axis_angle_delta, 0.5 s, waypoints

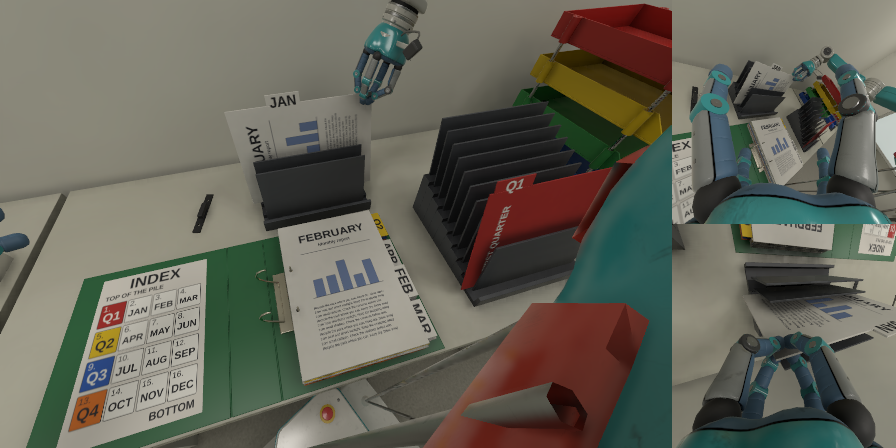R 510 -446 947, 5 44 -89, 94 29 19, 1, tips 0 -7 121, 7 0 123, 0 8 122, -7 0 122. L 450 90 1075, 31 -93 -18, 6 -17 98, 126, tips 0 73 123, 73 0 123, 0 -73 123, -73 0 123. Base. Head -40 52. Camera 133 -48 1214, 47 -40 -79, -64 -77 0

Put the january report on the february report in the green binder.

right position: 0.0 0.0 2.5; rotation: 0.66 -0.05 -0.75 0.8; gripper: 0.0; thumb: 0.0 2.6 -2.2; index: -3.8 0.0 -4.1; middle: 0.0 -3.7 -3.8; ring: 3.7 0.0 -3.9
left position: 0.0 0.0 0.0; rotation: 0.95 0.30 -0.10 0.6
base: 0.0 0.0 0.0
